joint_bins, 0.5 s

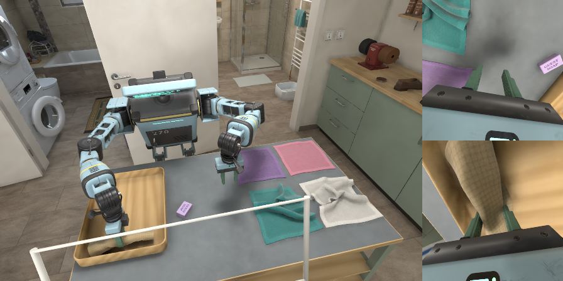R joints 128 20 -102 47 -83 80 -63, 713 -236 35, 13 -1 -99, -99 1 -13, 43. L joints 138 36 -95 79 102 -97 43, 595 235 133, -1 1 -100, -1 -100 -1, 44. Torso joints 334. Base. Camera 1318 44 910, -79 13 -60, 19 98 -4

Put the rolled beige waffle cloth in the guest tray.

125 120 129 111 129 128 119 91 128 128 128 128 128 128 128 101 128 128 128 128
